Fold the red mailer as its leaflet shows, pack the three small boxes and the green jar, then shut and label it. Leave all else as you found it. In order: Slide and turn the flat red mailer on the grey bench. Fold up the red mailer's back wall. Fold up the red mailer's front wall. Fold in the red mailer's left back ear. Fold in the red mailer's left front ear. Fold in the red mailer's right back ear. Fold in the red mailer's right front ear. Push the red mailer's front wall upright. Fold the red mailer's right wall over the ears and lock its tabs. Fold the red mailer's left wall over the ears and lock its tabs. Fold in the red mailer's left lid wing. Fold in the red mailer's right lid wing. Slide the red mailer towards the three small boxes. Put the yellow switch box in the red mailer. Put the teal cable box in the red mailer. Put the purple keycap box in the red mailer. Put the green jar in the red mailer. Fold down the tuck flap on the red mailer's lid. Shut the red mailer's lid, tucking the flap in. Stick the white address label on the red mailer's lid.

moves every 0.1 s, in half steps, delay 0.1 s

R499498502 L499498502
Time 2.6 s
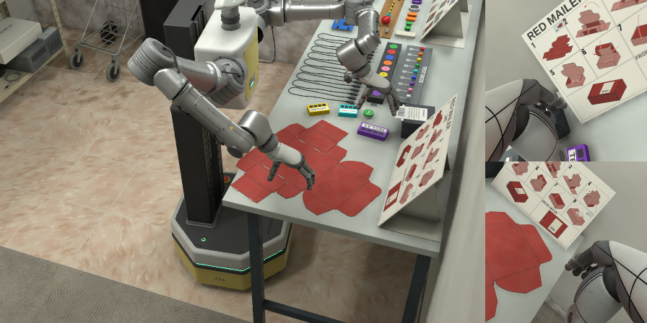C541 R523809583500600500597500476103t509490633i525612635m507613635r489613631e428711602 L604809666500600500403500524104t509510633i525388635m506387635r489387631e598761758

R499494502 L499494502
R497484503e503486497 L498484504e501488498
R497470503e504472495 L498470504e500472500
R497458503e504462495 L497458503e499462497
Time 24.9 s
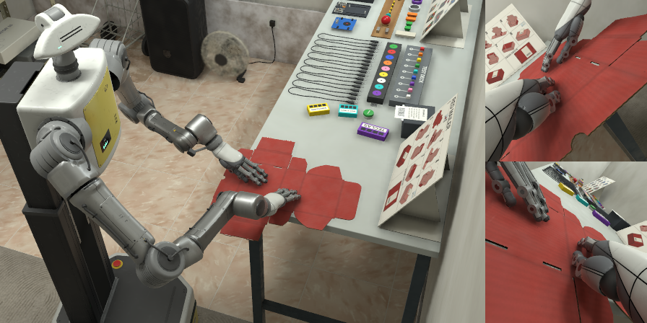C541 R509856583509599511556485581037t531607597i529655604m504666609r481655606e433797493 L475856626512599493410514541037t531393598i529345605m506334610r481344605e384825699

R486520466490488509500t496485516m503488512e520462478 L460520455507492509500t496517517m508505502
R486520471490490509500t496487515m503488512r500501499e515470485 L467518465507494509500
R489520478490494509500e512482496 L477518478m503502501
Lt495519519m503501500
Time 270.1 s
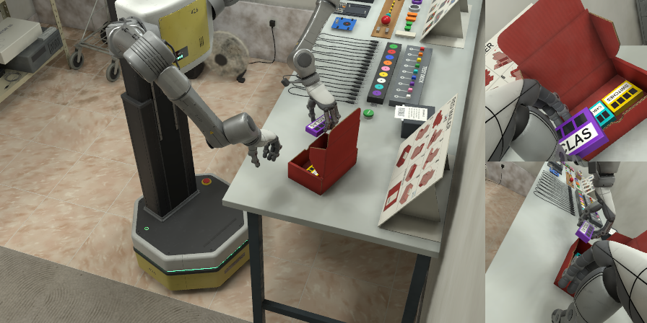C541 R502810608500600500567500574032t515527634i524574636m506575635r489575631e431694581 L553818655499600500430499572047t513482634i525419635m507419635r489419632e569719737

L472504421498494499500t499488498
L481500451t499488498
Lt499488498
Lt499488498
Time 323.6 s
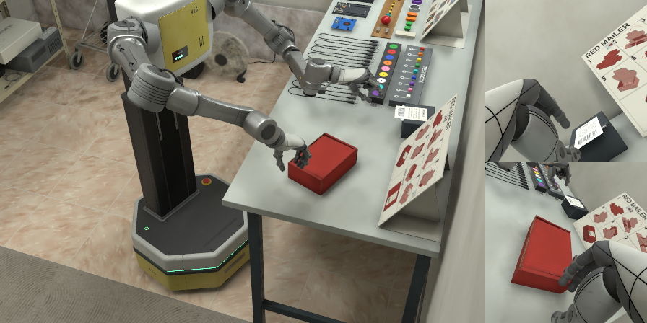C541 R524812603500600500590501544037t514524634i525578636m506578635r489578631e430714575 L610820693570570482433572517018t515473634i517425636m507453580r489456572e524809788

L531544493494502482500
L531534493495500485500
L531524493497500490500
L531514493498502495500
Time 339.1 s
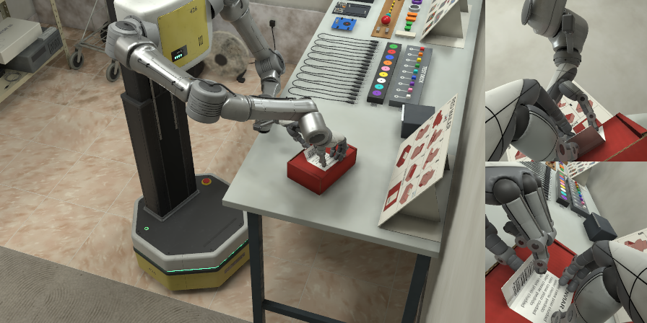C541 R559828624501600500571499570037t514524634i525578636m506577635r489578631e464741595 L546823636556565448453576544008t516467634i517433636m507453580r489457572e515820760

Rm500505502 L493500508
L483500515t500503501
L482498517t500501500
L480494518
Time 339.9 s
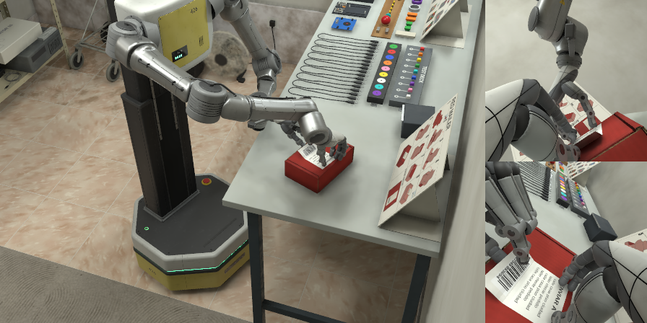C541 R558827625500600501571499571037t514525634i525577635m507579636r489578631e463741595 L541823641556564447453577544010t515470635i517433636m507453580r489457572e512822765

Rt499497501m499503501
hold
Rm499502502 Lt500499500
hold
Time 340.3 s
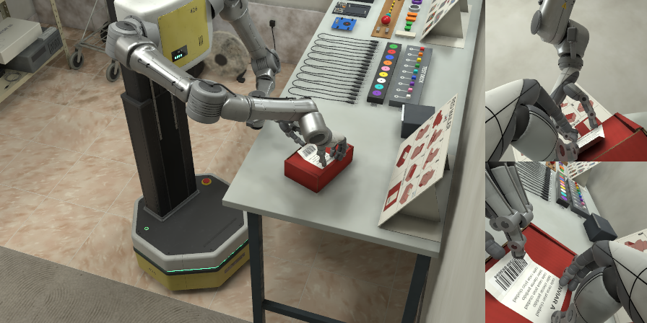C541 R559827624501600500571499571037t514525634i525578635m506580636r489578631e463741595 L540822642556564448453577544007t516467633i517433636m507453580r489457572e511822766

Rm499501501 L500502496t500499501
Rt499496500
Rm499501501
hold
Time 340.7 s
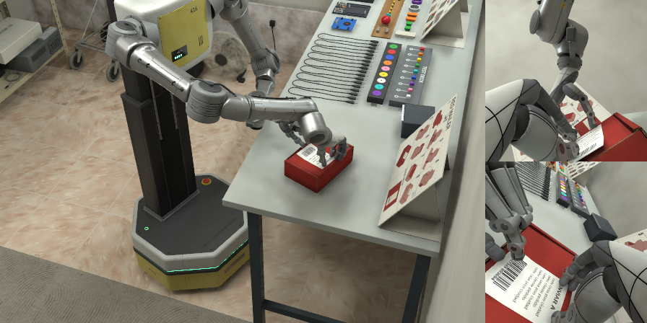C541 R559828625501600500571499571038t514524634i525578635m506579635r489578631e464741595 L540823642556565448453576544006t516466634i517433636m507453580r489457572e511822765

Rm500500501
hold
R495516496496500498500 L495496507e507500505
R493516497492500493500m500500501 L488492519e505498515
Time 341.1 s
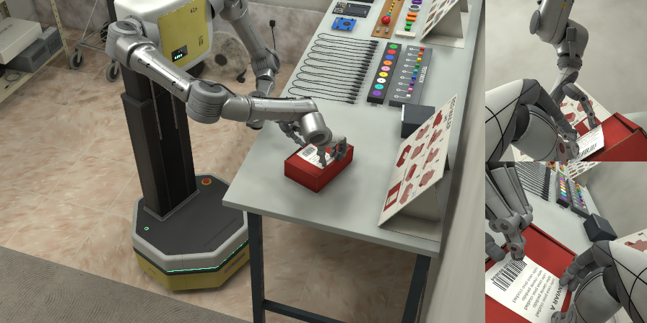C541 R559828625501600499571499571038t514523634i525577635m506579635r489578631e463741595 L539822642556565448453576544006t516466634i517433636m507453580r489457572e512822766

R492516499490500492500t499497501 L490486530
R493516497493500495500t500501500i500498500m500499500 L503480540
R494510498496500498500t500507499i500496499m500498499 L514480549
R498498499498498499500t500508499i500495499m500497499 L519480553
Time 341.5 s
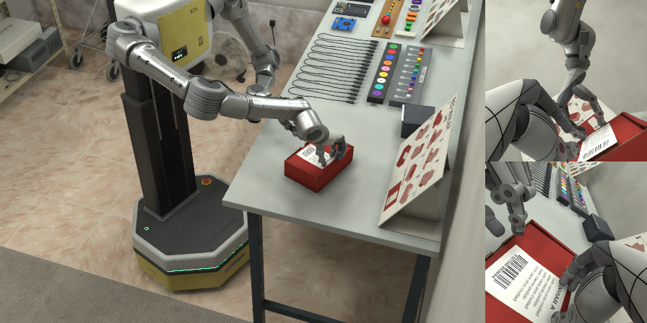C541 R559827625506600495571499571034t515526634i525577635m506577635r489578631e463738594 L540818653555565448453576544006t516466634i517433636m507453580r489457572e512820774

R499486502499498502500t500506499 L523478555e518476557
R499472502503498503500t500501500i500499500 L523476555e523472555
R487468510507498505500t499493501i500504501m500502500 L527478554e521468554
R469476524506500507500 L539480553e524464553
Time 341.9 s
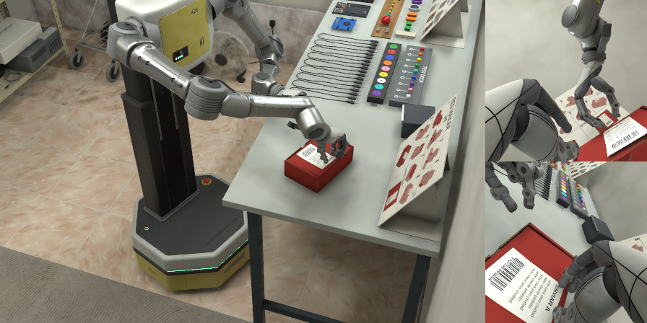C541 R557823626503600498570499572033t515527634i525576635m506577635r489578631e462736593 L547814664555565447453576544006t516466634i517433636m507453580r489457572e516814787

R461490532506500507500t499495501 L549482550e526460554
R460506535506500507500 L556482549e526456552
R467516528504500506500 L562484549e527452550
R482522512503500503500 L566484549e527450550
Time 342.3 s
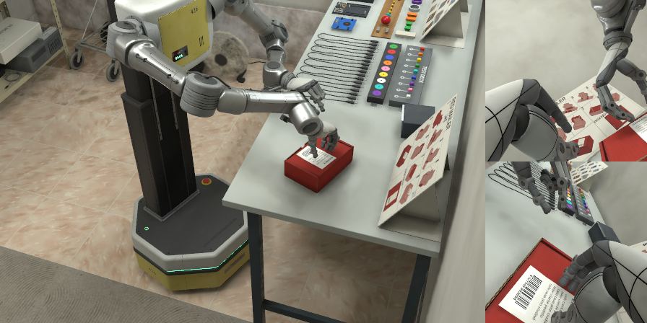C541 R550825633499600501570500572037t514524634i525577635m506578635r489578631e460732591 L560810676555565447453576544006t516466634i517433636m507453580r489457572e522804799

R494524504 L552488536e521460534
R497522501 L524492516e510482513
R496516498
R494510498
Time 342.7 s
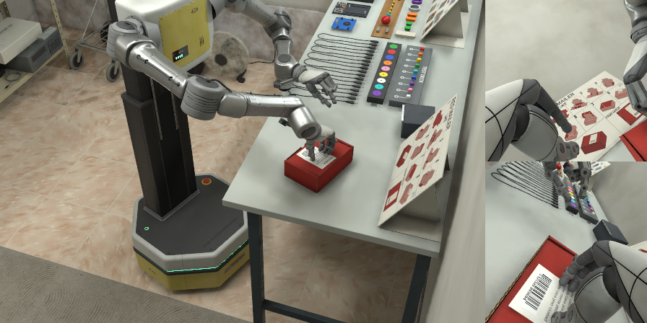C541 R550828633499600502570500572037t514524634i525577635m506578635r489578631e461736592 L566809679555565447453576544006t516466634i517433636m507453580r489457572e524798804

R496512500495500496500
R495512502489500489500m500499501e508472506
R495512502490500487500e511464509
R494512500495500491500
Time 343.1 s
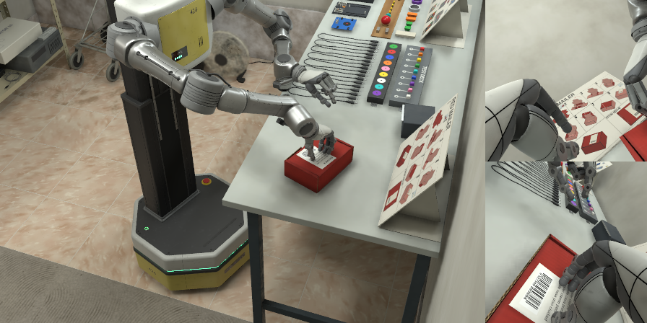C541 R550828633505600495570500571037t514523634i525577635m506578636r489578631e462729593 L565809679556564448453576544006t516466634i517433636m507453580r489457572e525799804

R496506498497500497500
R496496498
R496482498502500501500
R498470499503500503500
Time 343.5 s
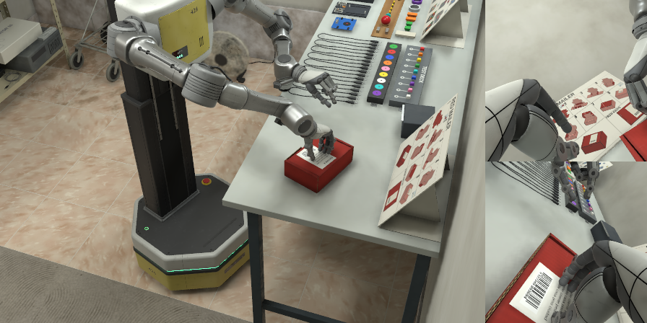C541 R550827633506600495570500571037t514524634i525578635m506578636r489578631e462726593 L566809679555565448453576544006t516466634i517433636m507453580r489457572e525799804

R489470506505500504500
R475476518507500505500
R467490528506500507500
R466504529506500507500e502498501
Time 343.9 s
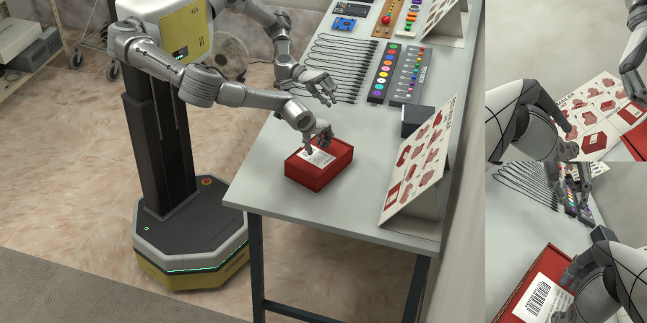C541 R546822636501600499570500571037t514524634i525578635m506578636r489578631e460724591 L566809679556565448453576544006t516466634i517433636m507453580r489457572e524799804

R473516524507500505500e500508500
R485522511
R493524501
R496522500
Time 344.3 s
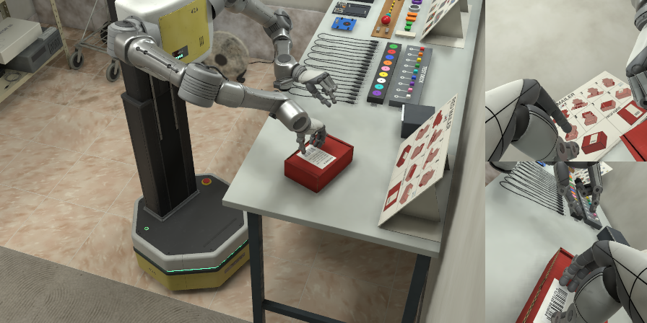C541 R543827639499600502570499571037t514524634i525578635m506578636r489578631e460726591 L566809679555565448453576544006t516466634i517433636m507453580r489457572e524799804

R497516501
R497508501
R497510501496500498500m500501500
R498510499492500493500
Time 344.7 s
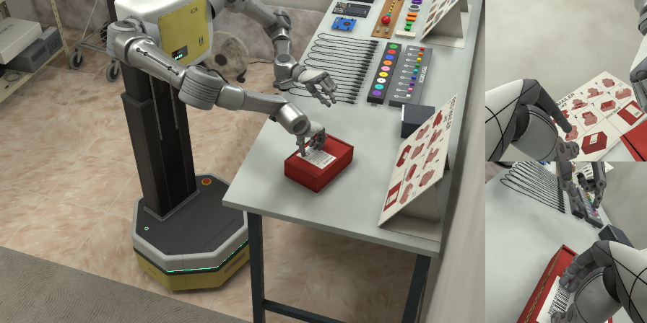C541 R543828639500600500570500571038t514523634i525578635m506577635r489578631e461726592 L565809679556565448453576544006t516466634i517433636m507453580r489457572e524799804

R500510496489500489500e515470517
R495510502491498490500t500501500e505498504
Re491520490
R491510501499500497500e488528487
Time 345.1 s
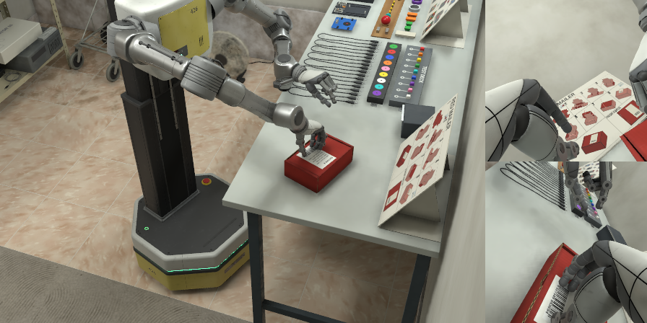C541 R543828639506600495570500572038t514523634i524577635m506578635r489578631e462723593 L566809679555565448453576544006t516466634i517433636m507453580r489457572e524799804

hold
Rt500501500i500502501 L497498501
hold
Ri501502501
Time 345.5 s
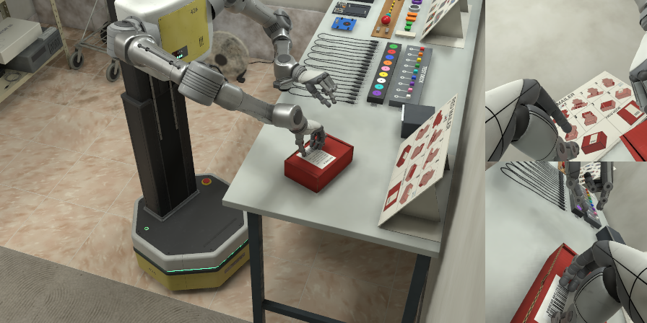C541 R543828639507600495570499572037t514523634i524577635m506578635r489578631e461724592 L566809679556565448453576544006t516466634i517433636m507453580r489457572e524799804

hold
Rt500501500
hold
L497496501
hold
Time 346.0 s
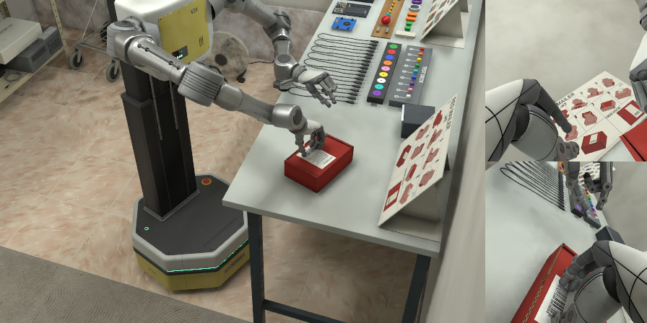C541 R543828639507600495570499571037t514524634i525577635m506578635r489578631e461724592 L565809679556565448453576544006t516466634i517433636m507453580r489457572e524799804

Ri501503500
hold
R493508501t500500499i501505500m500501500r500502500 Lt500501500i500499500
R495496502t499495500i501508501m500505500r500505500 Lt499505500i499495500
R495482502t498490500i501513501m500508500r500508500 Lt499508500i499492500
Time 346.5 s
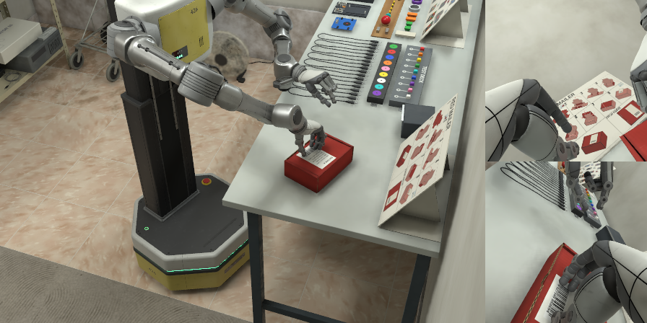C541 R543828639506600495570500571040t514523634i525581635m506579635r489580631e461724592 L566809679555565448453576544008t516467634i517432636m507453580r489457572e524799804

R498464499502500501500t498488500i500513500m500511500r500510500e514450519 Lt498510500i499489500
R495452496505500504500t498488500i499509499m500511500r500511500e500462504 L496498500t498511500i500489500
R480442490508500507500t498489500i499507499m500511500r500511500e473478480 Lt498511500i500488500
R460436481509500510500t498489500i500508500m500511500r500511500 Lt498511500i500489500
